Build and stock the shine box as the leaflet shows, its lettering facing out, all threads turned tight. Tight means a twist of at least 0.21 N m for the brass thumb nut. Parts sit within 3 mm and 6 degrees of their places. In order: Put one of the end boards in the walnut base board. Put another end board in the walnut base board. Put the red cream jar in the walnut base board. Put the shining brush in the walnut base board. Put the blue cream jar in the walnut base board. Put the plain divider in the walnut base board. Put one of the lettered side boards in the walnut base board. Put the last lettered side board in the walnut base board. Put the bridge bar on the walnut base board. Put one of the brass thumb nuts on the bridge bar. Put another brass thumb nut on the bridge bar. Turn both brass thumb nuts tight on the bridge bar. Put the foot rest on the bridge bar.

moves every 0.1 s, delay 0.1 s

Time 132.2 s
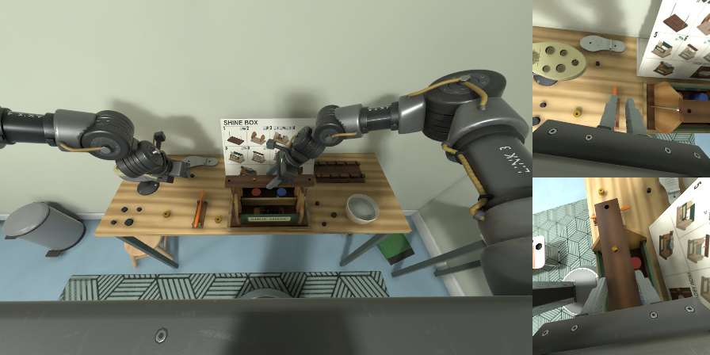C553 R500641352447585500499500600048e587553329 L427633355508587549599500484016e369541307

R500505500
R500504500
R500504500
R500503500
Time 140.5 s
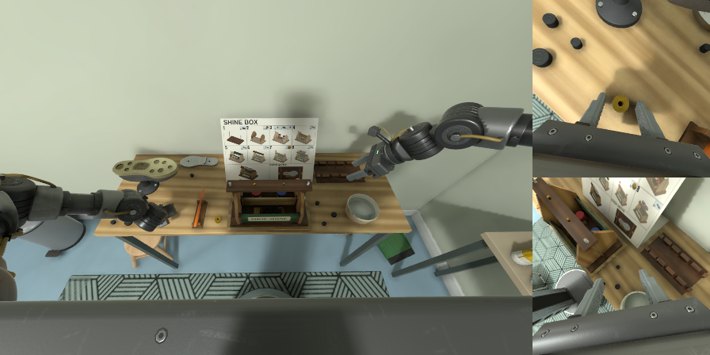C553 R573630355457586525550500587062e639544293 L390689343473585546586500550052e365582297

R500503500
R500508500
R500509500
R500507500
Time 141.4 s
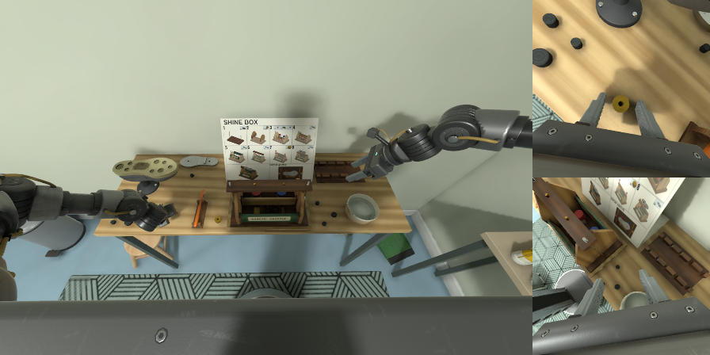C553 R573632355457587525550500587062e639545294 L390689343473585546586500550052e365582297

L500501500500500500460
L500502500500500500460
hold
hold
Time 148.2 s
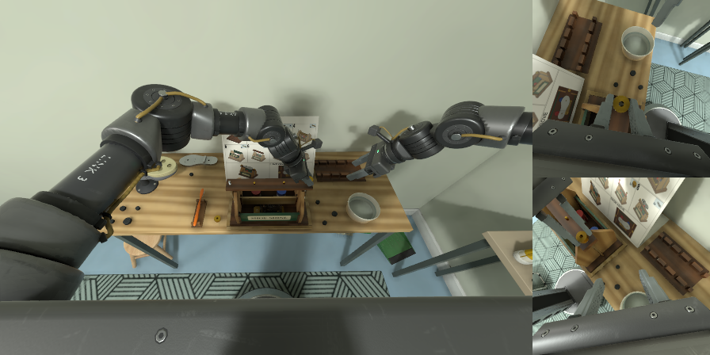C553 R573630355457586525550500587062e638543294 L538641352553585500501500400028e448559330

hold
hold
L500503500
L500504500
hold
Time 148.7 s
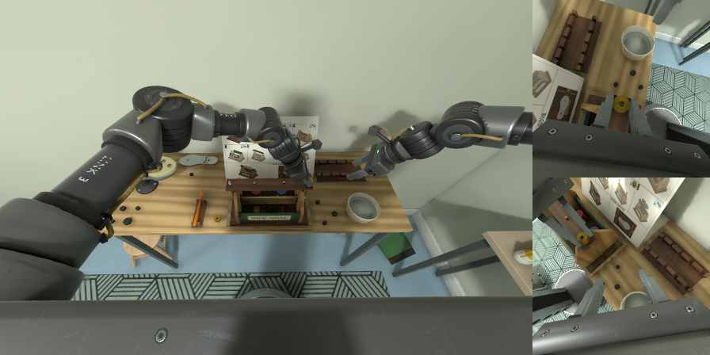C553 R573630355457586525550500587062e638543294 L539642352553585500501500400028e448560330

hold
hold
L500504500500500500515
hold
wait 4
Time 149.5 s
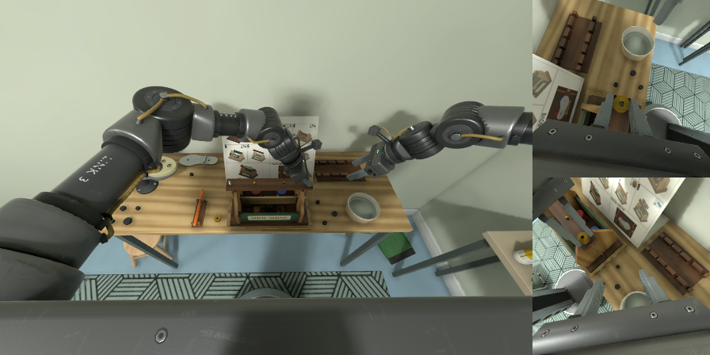C553 R573630355457586525550500587062e638543294 L539642352553585500501500400028e448560331

hold
R500501500
hold
hold
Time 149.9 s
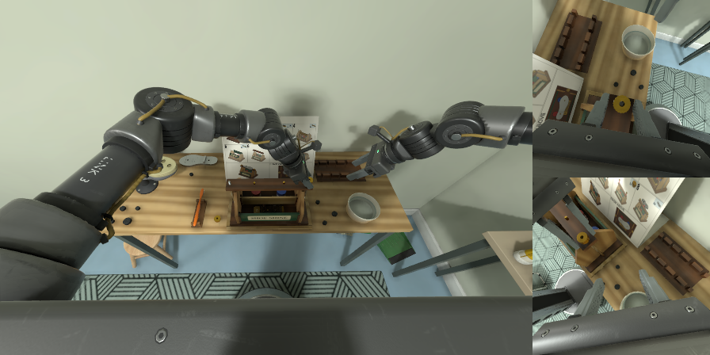C553 R573630355457586525550500587062e638543294 L539643352553585500501500400043e448561330

hold
L499496500
L499489500500500500510
L497480498500496501500
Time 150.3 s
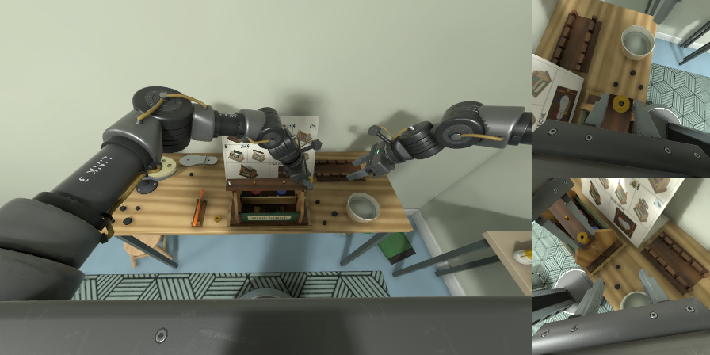C553 R573630355457586525550500587062e638543294 L538641352553585500501500400043e448560330

L494475495500491502500
L488474491500483502500
L483477487499476503500
L478482484499470504500
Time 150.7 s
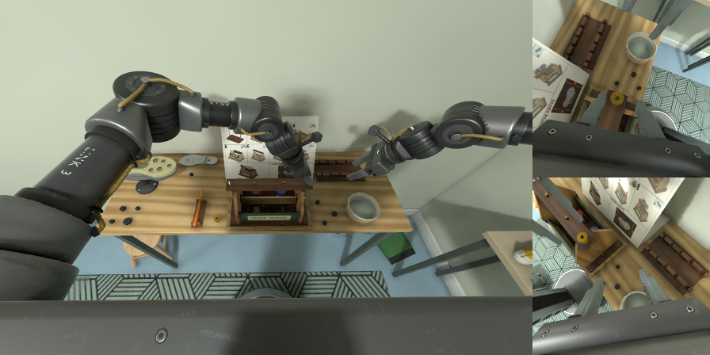C553 R573630355456586525550500587062e638543294 L535632350550586509517500402053e443554331

L476485483498467505500
L475486482498465504500
L475487481497464504500
L475487480497464504500e518474496
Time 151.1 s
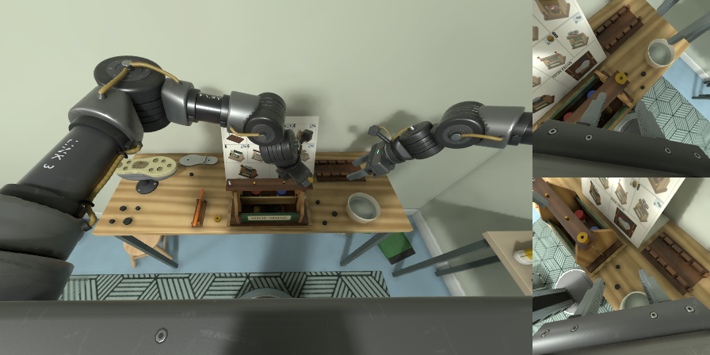C553 R573630355457586525550500587062e638543294 L526625343538589527559500419053e441548332

L475487480496465504500e524464493
L474488481496465504500e529451488
L473492482495465503500e529447484
L472497485495464503500e526457484
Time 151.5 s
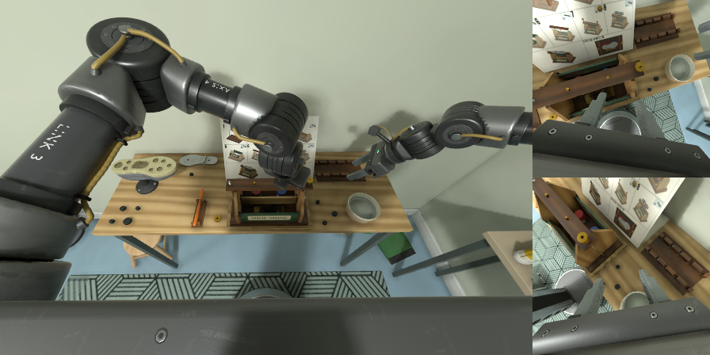C553 R573630355457587525550500587062e638543294 L517620336521591535587499451053e449535329

L471502488495464502500e520468486
L471507491495464501500e514480490
L471509493495465500500e504492496
L472510494494465500500e498499500
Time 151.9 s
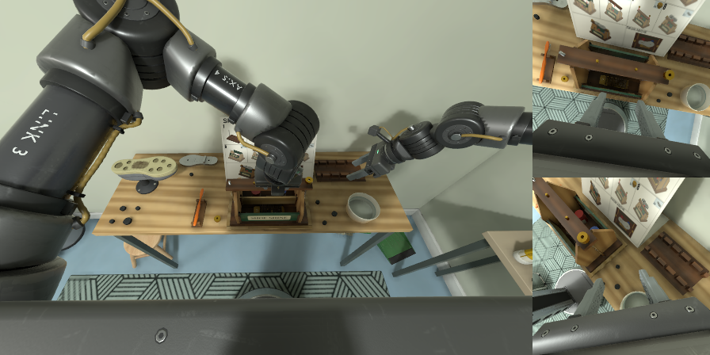C553 R573630355457586525550500587062e638543294 L504620331500594534600499504053e457522324

L471510493494465499500e497495499
L472510493495465499500e494495500
L473510492496465498500e488501503
L474510492496465498500e481508507
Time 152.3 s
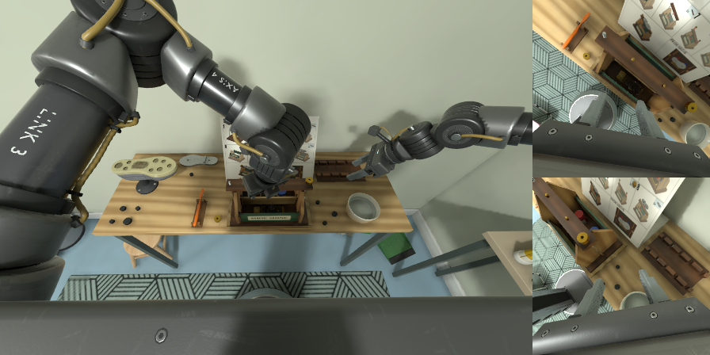C553 R573630355457586525550500587062e638543294 L493623328487596524587500550053e456522324

L473510493496465497500
L473511493497465497500
L474511493498466496500
L475512494498466496500
